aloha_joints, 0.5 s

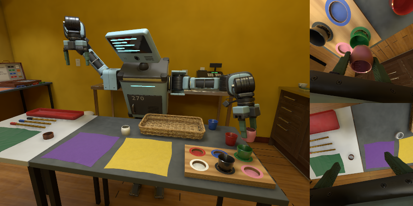R joints 28 137 33 97 142 -104 29, 374 -339 406, 0 0 -100, 0 100 0, 110. L joints 133 66 -95 78 -98 86 -135, 588 543 135, 24 16 -96, -55 83 1, 53. Torso joints 351. Base. Camera 1232 221 435, -95 -12 -27, -13 99 1
[2.323, 1.146, -1.656, 1.353, -1.718, 1.493, -2.356, 0.48, 0.495, 2.394, 0.575, 1.688, 2.481, -1.816, 0.512, 1.00, 0.351, 0.000, 0.000, 0.000]

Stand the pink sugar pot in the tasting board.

[2.221, 0.809, -1.688, 0.823, -1.663, 1.350, -2.530, 0.41, 0.499, 2.395, 0.576, 1.687, 2.483, -1.819, 0.513, 1.00, 0.351, 0.000, 0.000, 0.000]
